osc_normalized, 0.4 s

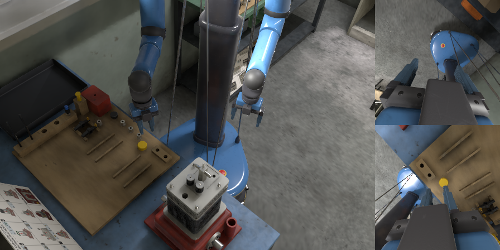R 399 -111 910, 9 8 -99, 67 -75 0, 30. L 160 216 844, 0 0 -100, 0 -100 0, 94. Base. Camera 1185 330 2040, -59 -21 -78, -36 93 2

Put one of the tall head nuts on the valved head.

[-0.227, -0.320, -0.319, -0.005, 0.001, -0.146, 0.36, 0.000, 0.000, 0.000, 0.000, 0.000, 0.000, -1.00, 0.000, 0.000, 0.000]
